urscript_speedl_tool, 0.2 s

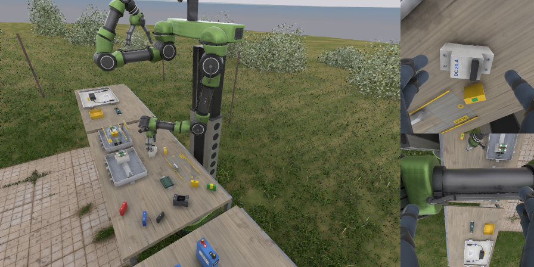R -356 167 1267, 0 100 0, -75 0 -66, 126, tips 0 -75 146, 12 74 147, -12 74 147. L -315 832 1137, 1 100 0, 11 -1 99, 101, tips 0 60 146, 12 -58 147, -12 -59 147. Base. Camera 1800, 2 54 84, 100 -4 0

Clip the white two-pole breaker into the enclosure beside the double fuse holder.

speedl(in_tool([0.000, 0.000, 0.000, 0.00, 0.00, 0.00]), a=5) # right
rq_move(0) # right
set_thumb([0.000, 0.000, 0.000]) # right
set_index([0.000, 0.000, 0.000]) # right
set_middle([0.000, 0.000, 0.000]) # right
speedl(in_tool([0.001, -0.002, 0.099, 0.03, 0.01, 0.04]), a=5) # left
rq_move(67) # left
set_thumb([0.000, -0.020, 0.000]) # left
set_index([0.000, 0.019, 0.000]) # left
set_middle([0.000, 0.015, 0.000]) # left
set_base([0.000, 0.000, 0.00])
